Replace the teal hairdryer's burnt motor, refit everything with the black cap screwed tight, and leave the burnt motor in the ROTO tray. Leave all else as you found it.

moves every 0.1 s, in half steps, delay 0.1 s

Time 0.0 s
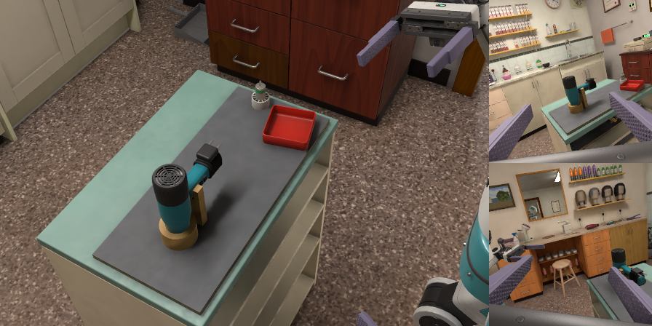C548 R559654441434507426431533564128e644706465 L519675329445507583583511554128e620697301

hold
B502500505
B506500517
B512500532
B518501547
R496500499 L500500498 B522501559
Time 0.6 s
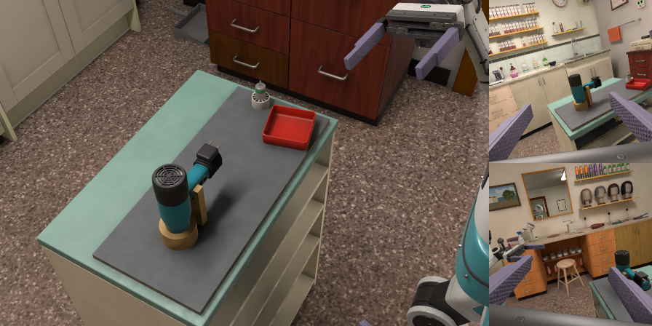C548 R551654439439507421427533560128e637706467 L519675323439507579579511560128e622697302

B524501566
B525502568
B525502567
B523501562
B519501552
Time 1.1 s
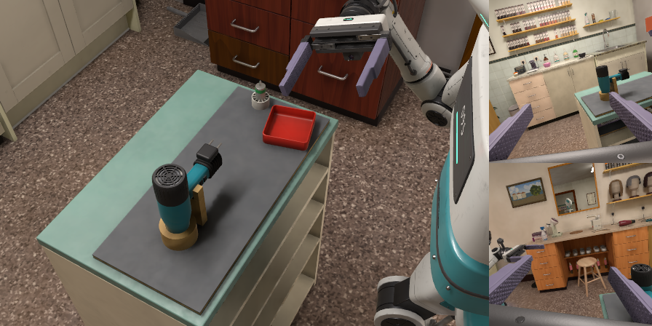C548 R524654425461507408414534539128e601706474 L522675305422507562562511578128e627697310

L500500500 B514501538
R502500500 L500500500 B508500523
L500500502
R503500503
hold
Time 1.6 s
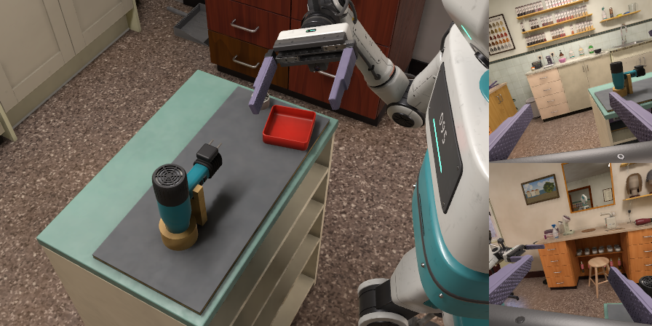C548 R515654417470507405411534530128e583706474 L525675298416507553554511584128e629697315

L498500500
hold
hold
R494502499502502492462 L494502509498504500472
R484506496505506481500 L485506521497508497500
